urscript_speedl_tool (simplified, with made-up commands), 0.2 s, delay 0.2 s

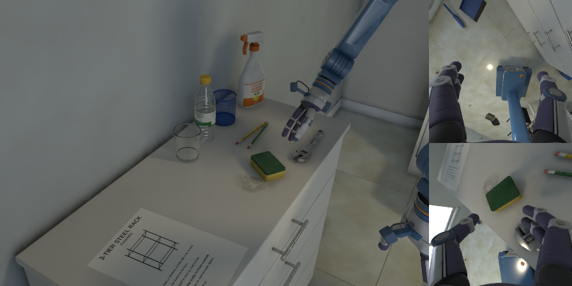R 236 666 1039, -51 74 -44, -6 49 87, 75, tips 0 -47 145, 12 45 146, -12 45 147. L 348 607 500, 0 100 0, -22 0 98, 126, tips 0 75 145, 12 -74 147, -12 -74 147. Camera 1623, 1 56 83, 100 -2 0

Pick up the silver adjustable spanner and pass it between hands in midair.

right: speedl(in_tool([-0.032, 0.013, -0.020, 0.02, -0.39, -0.57]), a=5)
right: rq_move(103)
right: set_thumb([0.000, 0.000, 0.000])
right: set_index([0.000, 0.000, 0.000])
right: set_middle([0.000, 0.000, 0.000])
left: speedl(in_tool([0.000, 0.000, 0.000, 0.00, 0.00, 0.00]), a=5)
left: rq_move(0)
left: set_thumb([0.000, 0.000, 0.000])
left: set_index([0.000, 0.000, 0.000])
left: set_middle([0.000, 0.000, 0.000])
